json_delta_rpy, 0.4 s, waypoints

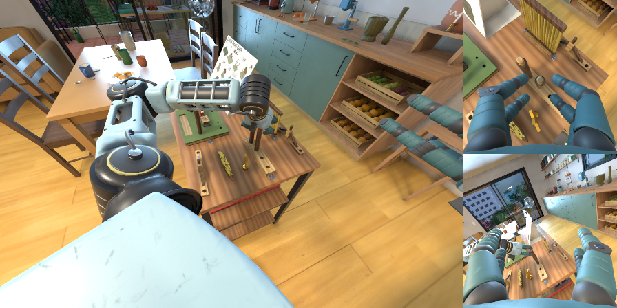R 440 5 386, 58 81 -7, 73 -56 -38, 112, tips 19 -66 131, 19 66 131, -19 66 131, -19 -66 131. L 465 327 172, 51 25 -82, 44 -90 0, 34, tips 18 25 131, 19 -25 131, -19 -25 131, -19 25 131. Base. Head 49 50. Camera 103 59 540, 42 49 -77, 76 -65 0

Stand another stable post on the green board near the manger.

{"right": {"position": {"x": -0.1, "y": 0.2, "z": 0.1}, "rotation": {"roll": 0.0, "pitch": -0.1, "yaw": 0.0}}, "left": {"position": {"x": -1.0, "y": -0.7, "z": -37.4}, "grip": 0.28, "thumb": {"thumb_x": 0.0, "thumb_y": -3.0, "thumb_z": 0.0}, "index": {"index_x": 0.0, "index_y": 3.4, "index_z": 0.0}, "middle": {"middle_x": 0.0, "middle_y": 3.0, "middle_z": 0.0}, "ring": {"ring_x": 0.0, "ring_y": -3.0, "ring_z": 0.0}}}
